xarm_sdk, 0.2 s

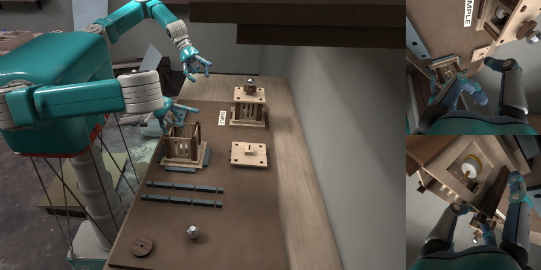R 410 -24 130, 69 -5 -72, 10 100 2, 0, tips 0 -6 123, 77 0 121, 0 7 123, -84 0 118. L 471 191 218, 46 -52 -72, 75 66 0, 54, tips 0 33 124, -17 0 79, 0 -33 124, -94 0 111. Camera 519 -827 671, -3 81 -59, 100 3 -1
right.set_servo_cartesian([409.6, -23.5, 129.9, 178.2, 43.5, 173.3])
right.set_gripper_position(0)
right.move_thumb(0.0, -6.2, 123.3)
right.move_index(77.3, 0.0, 121.1)
right.move_middle(0.0, 7.1, 123.3)
right.move_ring(-83.8, 0.0, 118.3)
left.set_servo_cartesian([471.2, 190.9, 217.7, -179.9, 43.9, 131.5])
left.set_gripper_position(361)
left.move_thumb(0.0, 33.5, 123.8)
left.move_index(-17.2, 0.0, 79.0)
left.move_middle(0.0, -33.5, 123.6)
left.move_ring(-93.5, 0.0, 111.0)

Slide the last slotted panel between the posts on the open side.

right.set_servo_cartesian([410.6, -23.5, 129.5, 178.2, 43.4, 173.3])
right.set_gripper_position(24)
right.move_thumb(0.0, -8.7, 122.7)
right.move_index(78.1, 0.0, 121.1)
right.move_middle(0.0, 9.7, 122.9)
right.move_ring(-84.1, 0.0, 118.4)
left.set_servo_cartesian([471.6, 190.8, 217.5, -179.9, 43.9, 131.5])
left.set_gripper_position(358)
left.move_thumb(0.0, 33.4, 123.7)
left.move_index(-17.2, 0.0, 79.2)
left.move_middle(0.0, -33.6, 123.5)
left.move_ring(-96.6, 0.0, 108.0)
